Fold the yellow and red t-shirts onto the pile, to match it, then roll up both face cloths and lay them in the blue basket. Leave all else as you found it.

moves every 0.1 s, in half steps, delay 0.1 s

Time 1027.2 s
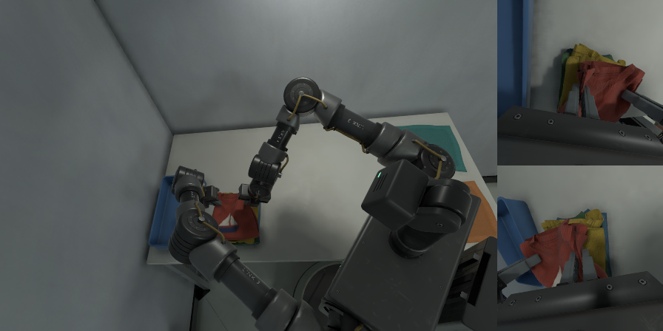C556 R466743365463592512593537498010e520642397 L437743366531594511595469498006e447655303

R502524510 L502524510496500503500
R499520506 L501522506
R499518504 L501518504
R501514504 L498514502
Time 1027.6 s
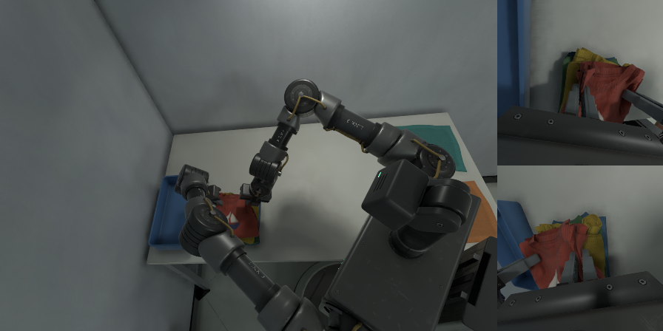C556 R466748367463592510593537498010e521647400 L437748368531595508595469498006e451660308

L498508502
R500504502
hold
hold
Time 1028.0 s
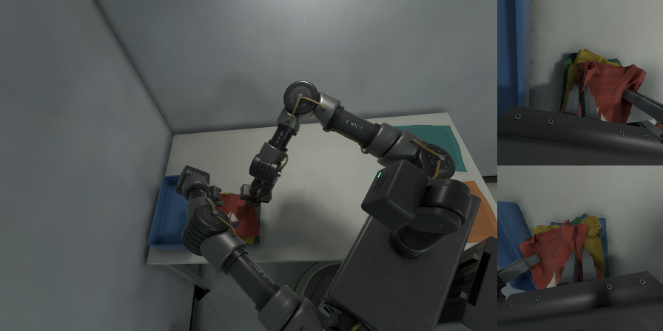C556 R466750368463592510593537498010e521648401 L437750369530595508595470498006e451662309

hold
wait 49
R506502499 L496502501
R510504498498500500510 L492504500502502502510
R514504497498500500503 L488504501502502502507
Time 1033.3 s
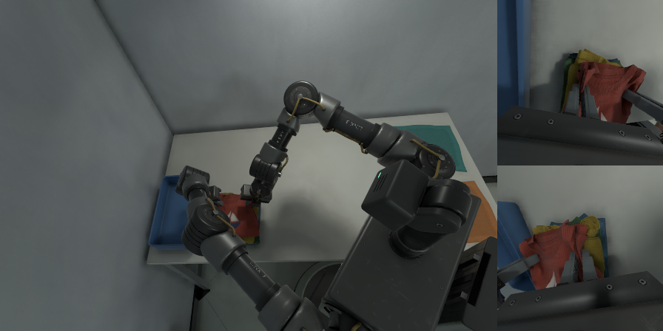C556 R467750368463592510593538498010e521649401 L436750369530595508595470498006e451662309

R514502499500500500512 L487502499500500502520
R516500499 L487500499498500502500
R516498501500500500513 L485500499499500504514
R520500500 L484500501501500506500
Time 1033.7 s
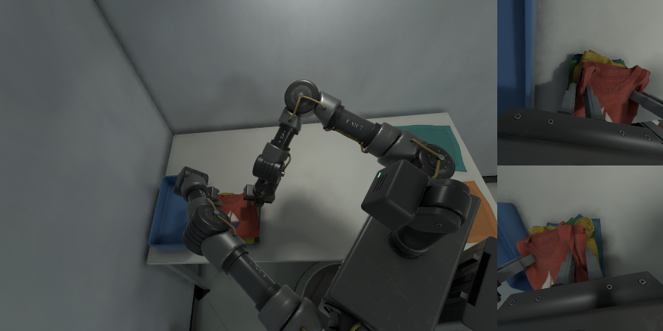C556 R469751368463592509593538498027e521649402 L434751368529595508596471497024e452663309

R524500499 L482500502502500508500
R529500500 L480500500500500508500
R531500500500500500503 L478500501500500508503
R533500499 L480500500500500508500
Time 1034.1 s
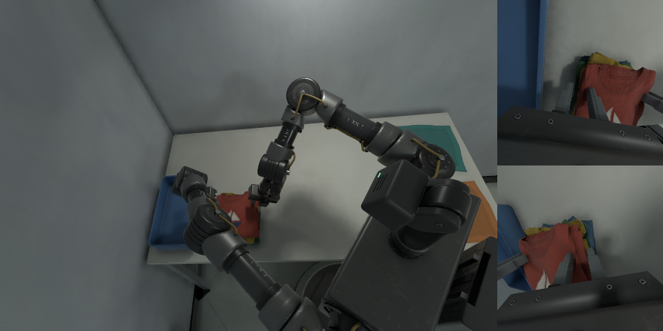C556 R474751368462592509593538498030e523648404 L430751369525597508597476497030e452663310

R530498498e504490501 L480498500500500510500
R526494497 L481492498500500508500e503500504
R523488495 L483486495501500506500e502498498
R523478495 L487478495501500506500e499492496
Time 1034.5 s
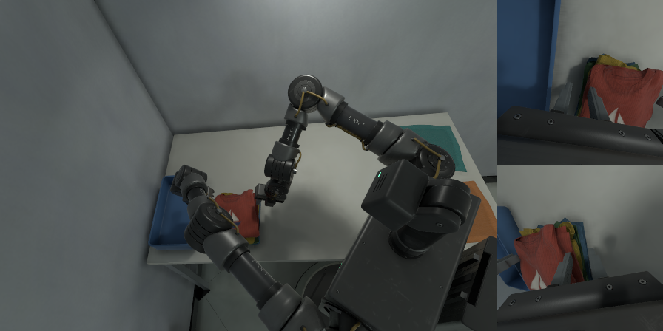C556 R479750367462592509592538498030e524647405 L426750369519598508598481497030e453663310

R523470493500500498500 L491470494e496476491
R529460490501500494500 L494462491499500504500e494464489
R534452487500500490500 L498454488e488456484
R537442484499500488500 L501442485500500502500e490452480
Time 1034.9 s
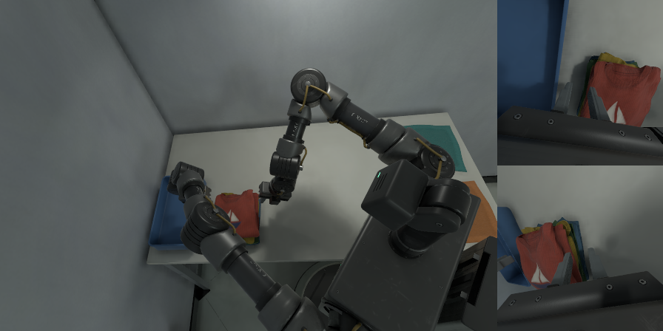C556 R485744366465593509593536498030e526641404 L424744367516598508599484497030e452659309

R539432484499500488500 L501430484e489446476
R543420483499500488500 L501418484500500502500e492436473
R543418483500500490500 L501418484e499436478
R532442487500500492500 L501442487
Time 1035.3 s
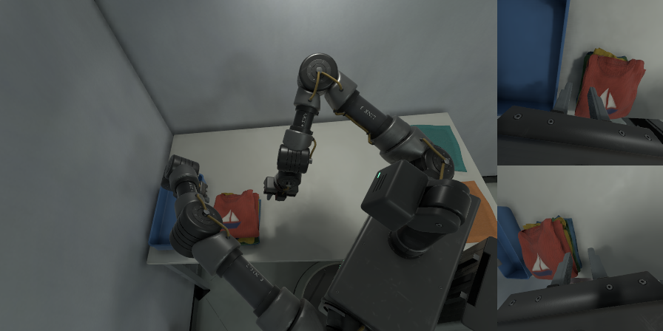C556 R493730363472596509596528498030e530628402 L424730364515599509599486497030e450648304

hold
L500500500
hold
hold
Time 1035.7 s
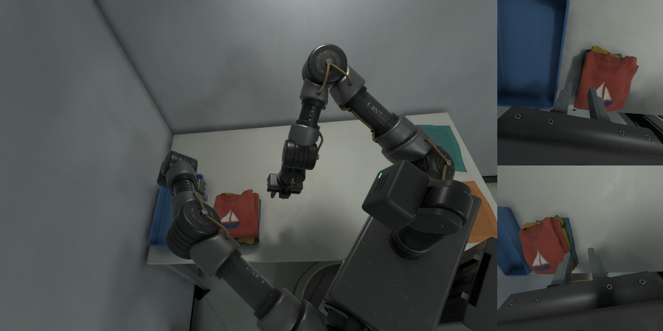C556 R496725361475596509597526498030e533621400 L424725363515599509599485497030e450643302

hold
hold
R502498498 L502496498
hold
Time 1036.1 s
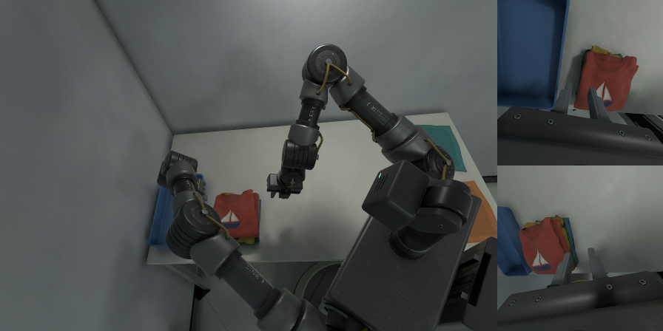C556 R496725361475596509597526498030e533621400 L424725363515599509599486497030e450643302

hold
R502500500
hold
hold
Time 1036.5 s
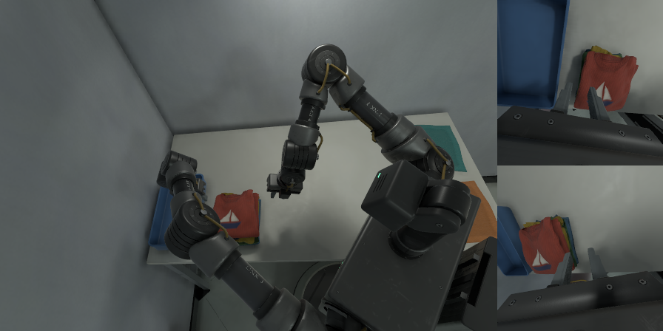C556 R496725361475596509597526498030e533621400 L424725363515599509599485497030e450642302

R489500508 L506498499500484500500
R479502517500500498500 L509498496498468498500
R472502520499500496500 L513496495498458498500
R470502521497500496500 L513496495498458498500
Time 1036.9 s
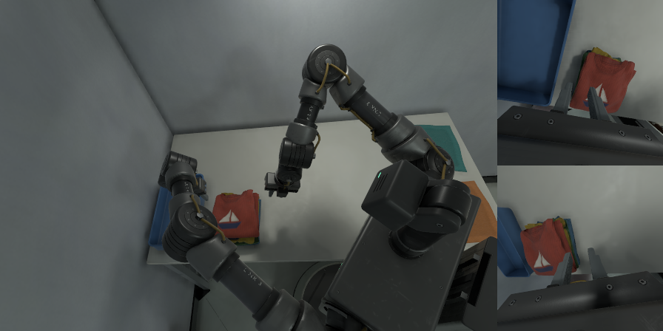C556 R494725363475597509597525498030e534622401 L426724362514599510598485511030e448642300

R472500520497502496500 L513496495500458498500
R474500520 L513496495500458498500
R474502520499500496500 L513496495498458498500
R472502520499500496500 L511496494498456498500
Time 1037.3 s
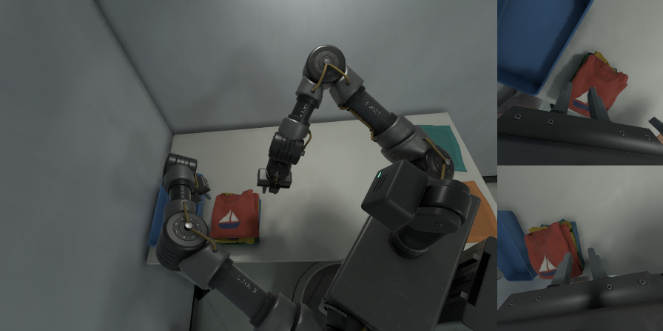C556 R488725367478597507597523497030e534624403 L428723362512598513591484539030e445642295

R474502522499502496500 L513498495498458498500
R474502522498502498500 L513500495500458498497
R474502520497502496500e498504500 L513498495498458498497
R474500520 L511498496497458496500
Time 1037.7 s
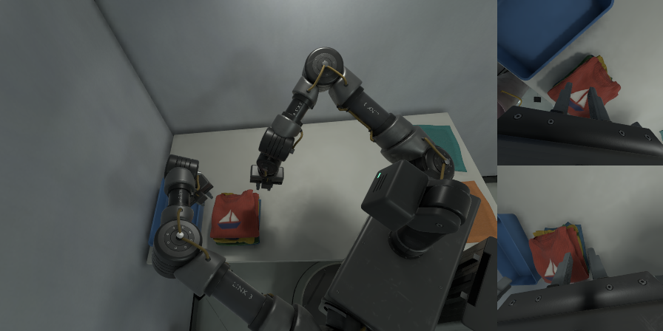C556 R482726371480598506598520496030e534626404 L431723361508599515575484564027e442642291

R473500518499500496500 L511498496497458496500
R475502518 L513500495500458498500
R474502520499500496500 L513500495500458498500
R474500520 L513500493498458498500
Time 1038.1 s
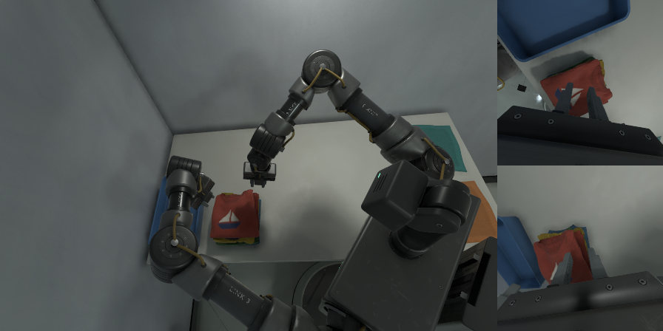C556 R477726375483598505598517495030e533627404 L433723360506599516553484583027e440644289

R474500520498502498500 L513500495498458498500e497500496
R474502520498502498500 L513500495498458498500e502488498
R474502522 L513500495498458498500e502488498
R474502520499500496500 L513500495498458498500e499498496
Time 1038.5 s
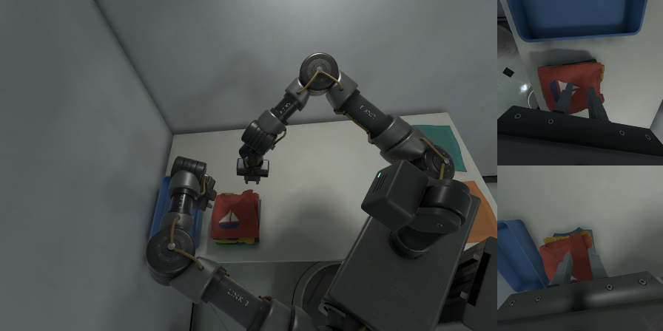C556 R472726379485599504599516494030e531629404 L435723359503599516530484594027e439644288

R472500520 L513502495500458498500e500498500
R471502518499502496500 L513502495500458498500e504488499
R473500518 L511500496498458498500e505492503
R477502519498500498500 L513500495498458498500e503498505
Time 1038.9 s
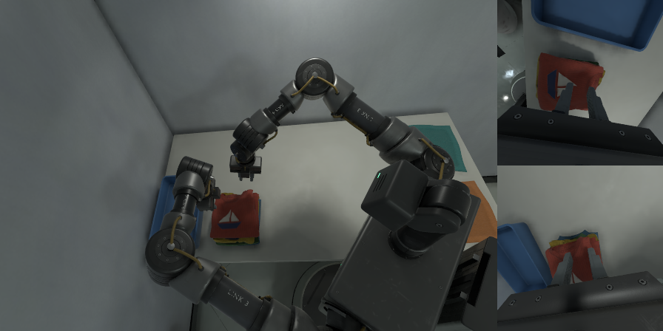C556 R466727383487599503599513493030e528631402 L438723358499599515498485599027e439642287

R479500519498500498500 L513502495498458498500e503498504
R479502517 L513502495498458498500e507488505
R480500512499502496500 L511502496498458498500e508492507
R484500512 L513500493500458498500e505494505
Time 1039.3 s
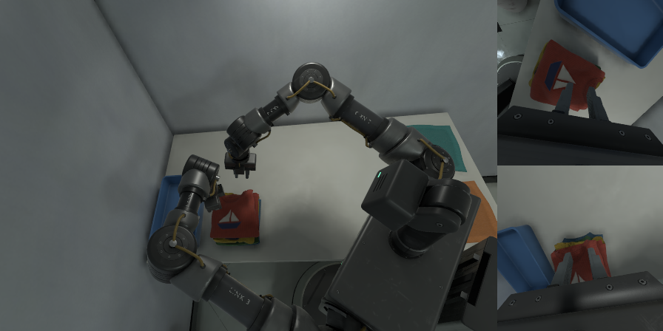C556 R462727387489599502599512493030e526633400 L440724357496599513470487594027e440641288

R486500511 L513502495500458498500e508490507
R486502511500500498500 L513502495497458496500e510486508
R488500511 L513502495497458496500e508494511
R488500509 L513502495498458498500e508494509
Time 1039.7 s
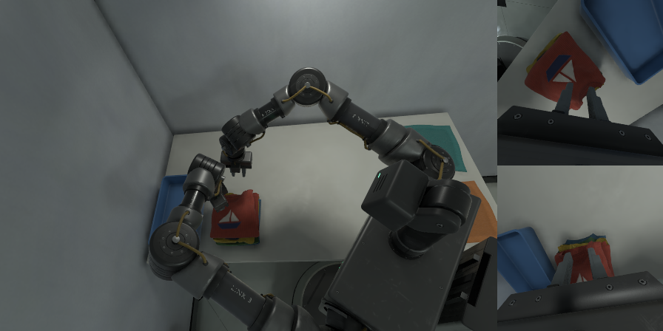C556 R459727389491600502599509492030e524634398 L443724356494599510444488582027e442639290

R488500509 L511504496500458498500e510488508
R487502507 L511504496498458498500
R489502508500500498500 L513504493498458498500
R489500508 L515506495498458498500e508498511
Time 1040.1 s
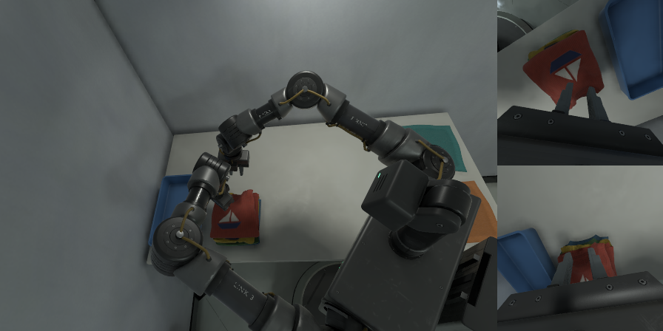C556 R457727390491600502599509492030e522635396 L445725355493599507422490562027e444638291

R491500508 L513506495500458498500e510490510
R493500506500502500500 L511506496498458498500e510494510
R495500505 L513504495498458498500
R495500503500500498500 L513506495498458498500e506502509
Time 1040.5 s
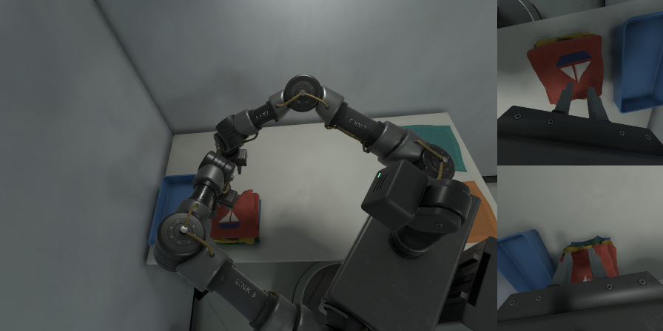C556 R455727392492600501599508492030e521637395 L448726354492600504408492537027e445637293

R495500503 L511506496500458498500e510490508
R496500503 L511506496500460498500
L507504496500474498500
R500498500
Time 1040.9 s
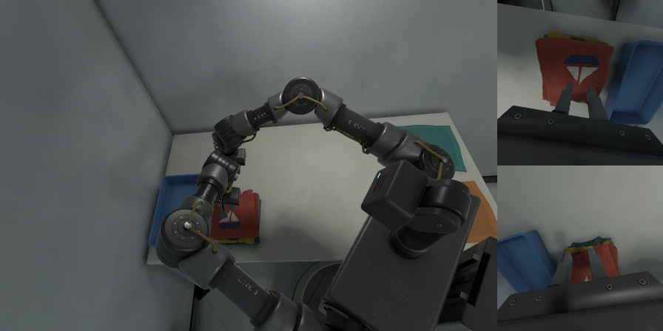C556 R454727393493600501599507492030e520637393 L450727353493600501401493510027e447637295

hold
hold
hold
hold
R500500500
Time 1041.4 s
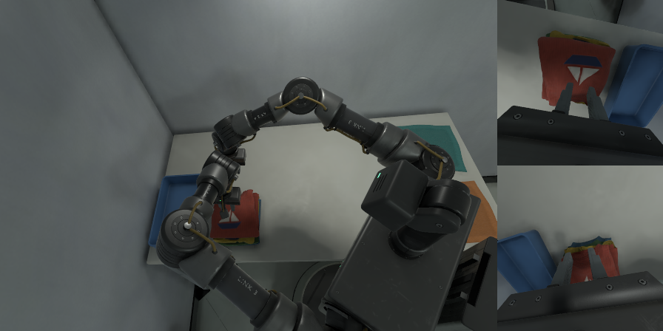C556 R454727393493600501599507492030e520637393 L450727353493600501401493509027e447637295

R498500502 L500500500
hold
hold
L500500500
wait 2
B500500499
B500500494
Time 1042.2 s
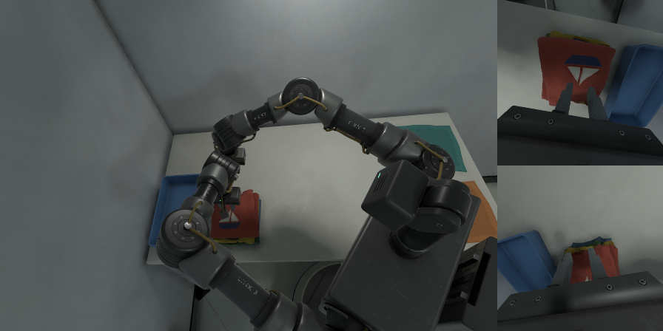C556 R454727393493600501599507492030e519638393 L450728353493600501401493509027e447637295

B500500487
B500500479
R503500504498502500500 L503500504 B500500471
B500500464
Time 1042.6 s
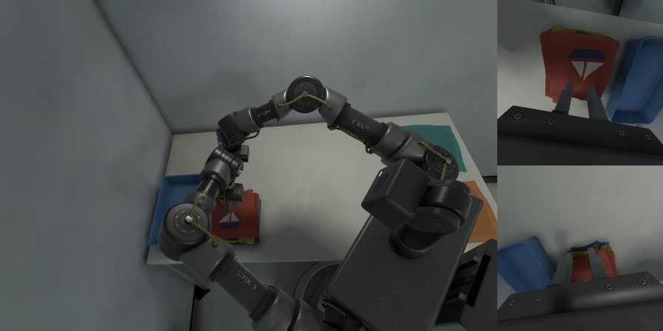C556 R457727396493600501599507489030e523638395 L452728357493600501401493512027e447637299

B500500458
B500500453
R502500500 B500500446
B500500440
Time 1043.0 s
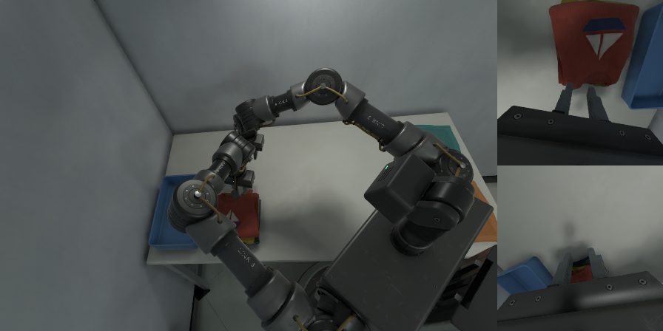C556 R473727411493600502596507475030e536638400 L463728373494600502403493525027e450637314

L502498502 B500500435
R502500502 B500500430
L502498502 B500500425
B500500422
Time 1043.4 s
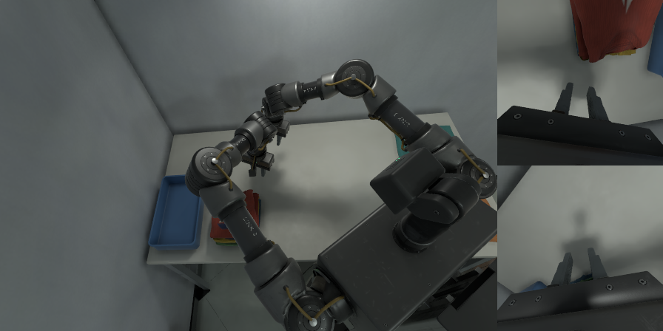C556 R500728428493600503590507457030e558638405 L482728392494600503410493543027e457637336

R502498500 B500500419
B500500417
B500500413
L502500500 B500500412
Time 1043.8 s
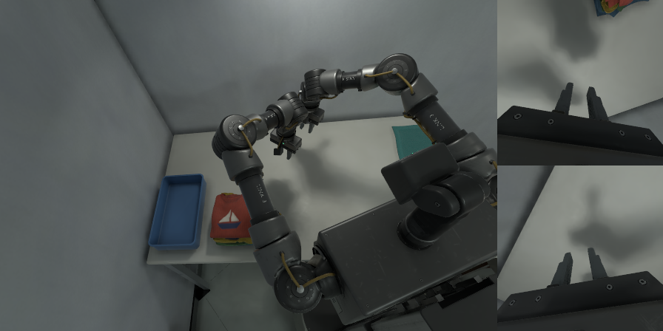C556 R535727441494600504577507437030e586638405 L510727410495600504422493563027e472637361

B500500411
R502500498 B500500410
B500500411
B500500411
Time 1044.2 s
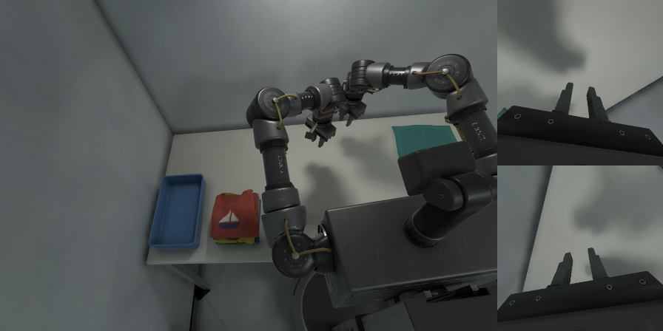C556 R576728445495600506559507419030e616638397 L544728421496600505441493580027e495637383

B500500413
B500500416
B500500418
B500500421
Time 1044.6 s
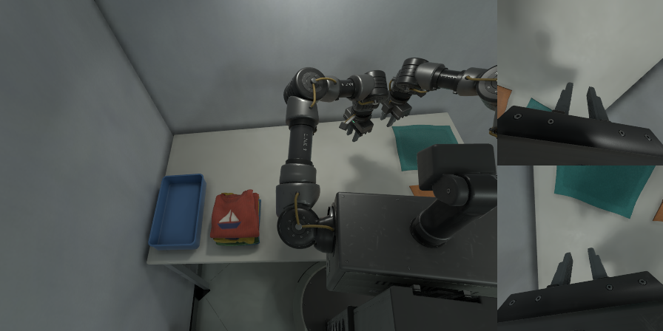C556 R616728439497600507537507407030e643638382 L579728424498600506462493592027e522637399

B500500424
B500500430
R498498500 B500500433
B500500438
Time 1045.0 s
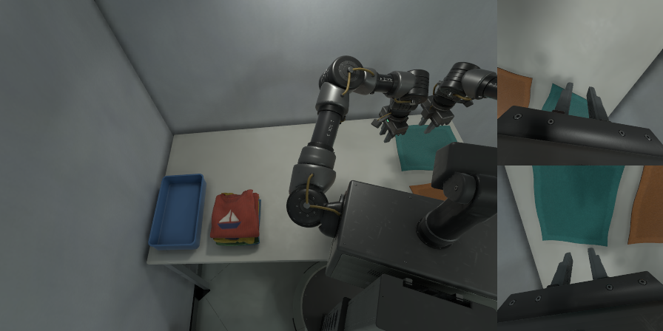C556 R647728426498600507517507402030e663638365 L608728419499600507483493598027e548637407

L498500500 B500500445
R498500500 B500500451
L496500501 B500500458
B500500464
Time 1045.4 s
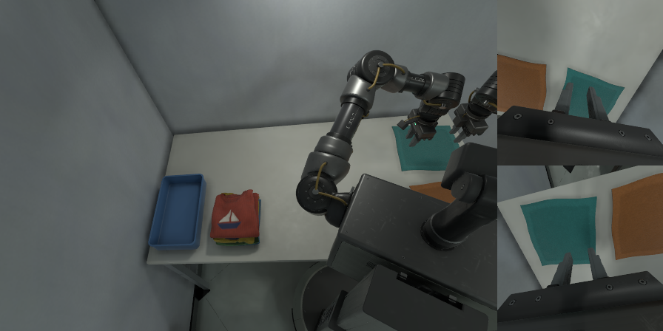C556 R668727412499600507501507400030e675638348 L629728412500600507498493600027e569637409

B500500470
R498500500 B500500478
B500500485
R496500503 L496498501 B500500492
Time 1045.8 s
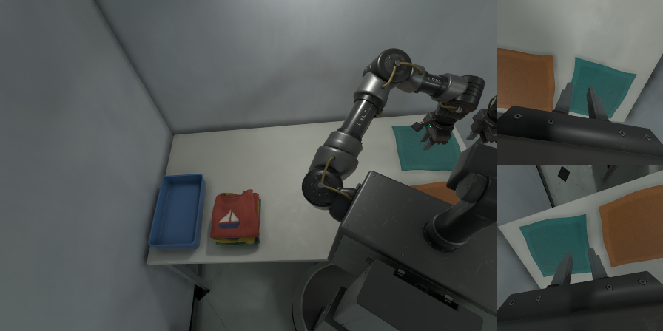C556 R678728404500600507493507400030e680638339 L638728407501600507506493600027e580637409

hold
L498500502
hold
hold
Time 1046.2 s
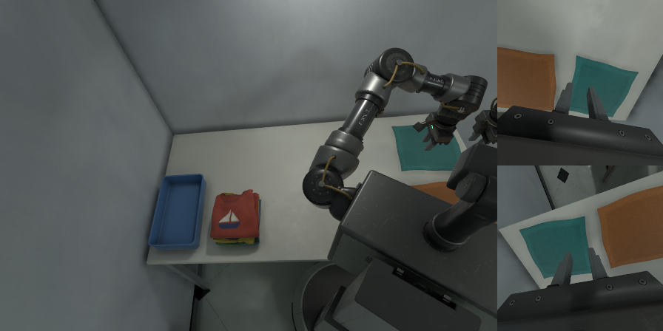C556 R679728404500600507492507401030e680638338 L639728407501600507507493600027e581637409

hold
R500502500 L500502500
R500510500e500512500 L500510500e500512500
R500528500e500528500 L500528500e500528500
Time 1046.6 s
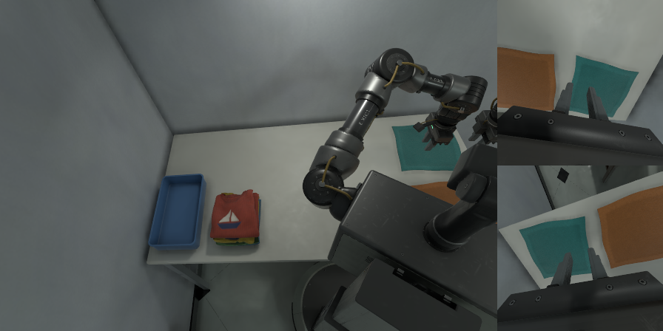C556 R679728404500600507492507401030e680638338 L639728407501600507507493600027e581638409

R500544500e500544500 L500544500e500544500
R500556500e500552502 L500556500e500552502
R500554500e502552502 L500554500e500552502
R500548500e502546500 L500548500e500548502
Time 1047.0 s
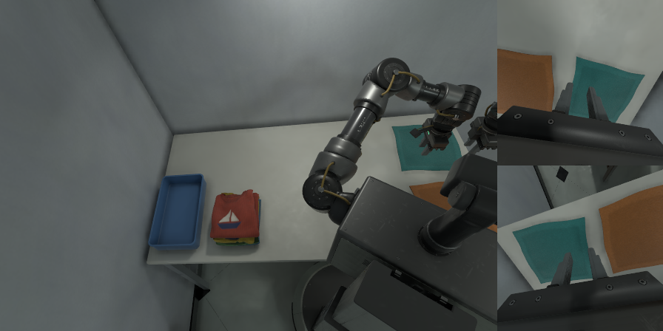C556 R679737404500600507492507401030e680646338 L639737407501600507507493600027e581645410

R500538500e500540498 L500538500e500540500
R500524498e498530498 L500526500e497530496
hold
hold
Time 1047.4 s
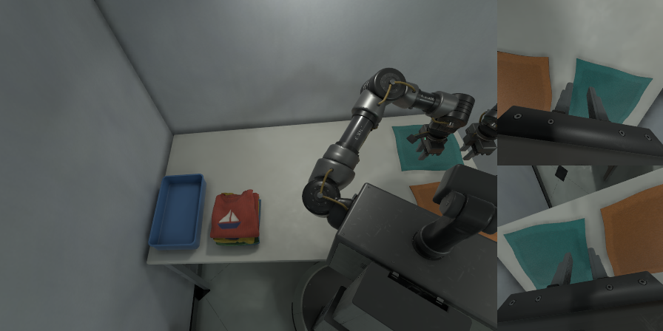C556 R679744404500600507493507401030e680654338 L639744407501600507507493600027e581653409

hold
R500502500 L498500498
hold
R500504500 L500504500
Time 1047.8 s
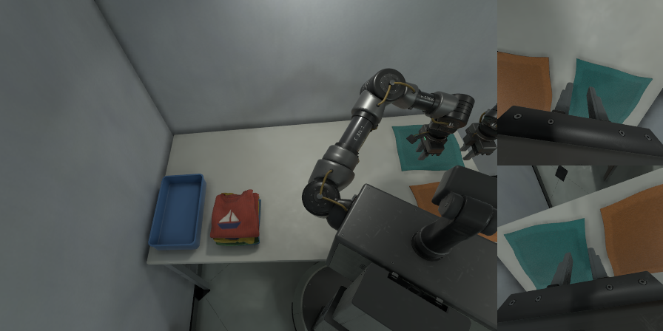C556 R679744404500600507492507401030e680654338 L639744407501600507507493600027e581654409

R500518500 L502518500
R502536500500502500500 L502536500
R504548499500504500500e510542510 L502546502
R504548501500504500500e512544508 L503548504500498500500
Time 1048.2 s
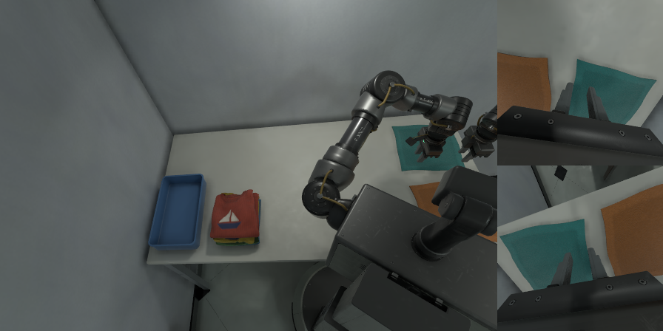C556 R679748404500600507492507401030e681657338 L639748407501600507507493600027e582656410

R502548500498504500500 L503548504
R502546500 L502548502
R502546500500502498500 L502546500
R504546499500502500500 L502546502
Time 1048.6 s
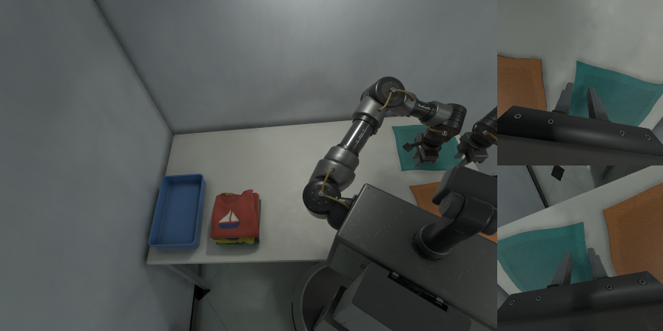C556 R680758404500600506489506401030e682665340 L640758407501600507506493600027e584663411

R504548499500504500500 L502548502
R504544499 L502544502498498500500
R500530500 L500528500
L500510500500500500500
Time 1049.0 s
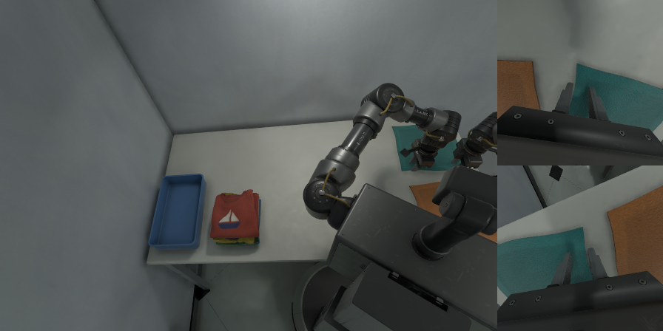C556 R680767404501600506487506401030e682671342 L640767408500600506506494600027e585670411

hold
hold
hold
R500502500
R500504500 L498504500
